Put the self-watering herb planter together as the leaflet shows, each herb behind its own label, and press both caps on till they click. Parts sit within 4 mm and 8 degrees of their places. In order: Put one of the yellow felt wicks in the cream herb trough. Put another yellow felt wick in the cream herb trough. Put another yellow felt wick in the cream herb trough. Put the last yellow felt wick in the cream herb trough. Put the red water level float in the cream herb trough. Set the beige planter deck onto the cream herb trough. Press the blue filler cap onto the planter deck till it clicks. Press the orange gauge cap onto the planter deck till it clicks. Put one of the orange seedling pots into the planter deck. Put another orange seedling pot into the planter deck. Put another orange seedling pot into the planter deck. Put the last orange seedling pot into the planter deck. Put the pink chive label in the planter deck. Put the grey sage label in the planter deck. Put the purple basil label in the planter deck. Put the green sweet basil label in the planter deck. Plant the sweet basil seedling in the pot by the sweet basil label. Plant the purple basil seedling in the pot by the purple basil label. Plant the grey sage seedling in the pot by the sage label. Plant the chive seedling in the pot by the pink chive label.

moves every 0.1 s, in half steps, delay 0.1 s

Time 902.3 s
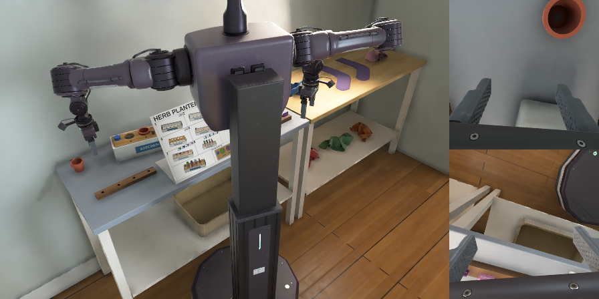C536 R586700586500600500452500412110e634601538 L351719552500600500448500586074e378612494

B493515483
B487529467
B483539456
B481542454
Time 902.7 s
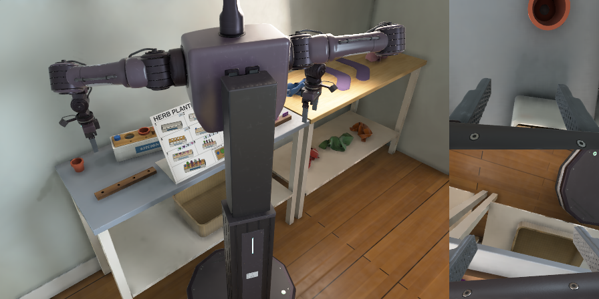C536 R587701575500600499446499416110e631601527 L349719558500600500455500589074e373612496

B483536461
B489524474
hold
hold
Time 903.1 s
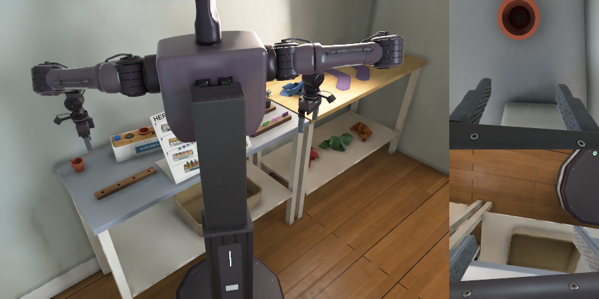C536 R581699556501600501438501421110e621601502 L343720562501600500463500593074e362612502

hold
hold
hold
hold
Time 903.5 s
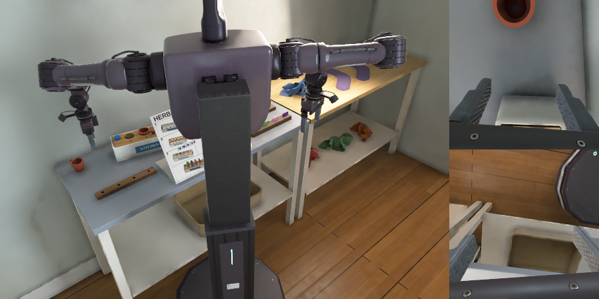C536 R584701558500600499438499421110e622601502 L346719565500600500464500593074e362612502

hold
hold
hold
hold
